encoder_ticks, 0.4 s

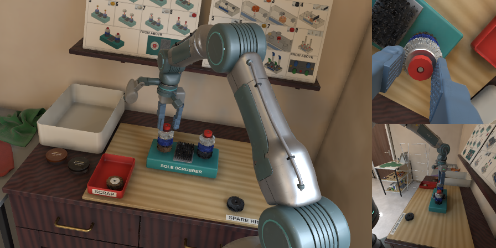R joints -25 49 75 3 56 8, 635 293 171, -1 5 -100, -27 96 5, 37. Torso joints 330. Camera -409 270 855, 84 -5 -54, 1 -99 11
1765,2601,2898,2086,2685,2134,37,330

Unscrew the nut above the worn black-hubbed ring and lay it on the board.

1768,2599,2904,2078,2659,2533,0,329
